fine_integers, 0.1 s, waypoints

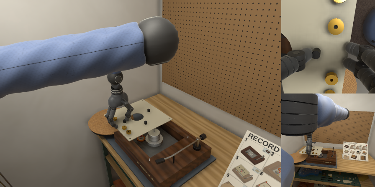R 692 -216 183, 1 0 -100, -96 27 -1, 54, tips 0 -38 176, 15 39 178, -15 39 179. Base. Camera 121 -862 796, 67 58 -47, 63 -77 -5
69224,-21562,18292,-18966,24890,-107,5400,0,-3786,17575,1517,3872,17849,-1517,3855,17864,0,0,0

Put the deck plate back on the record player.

69086,-28607,18533,-18947,24887,-257,3926,0,-11,16154,1517,570,16812,-1517,517,16739,10,5,-3
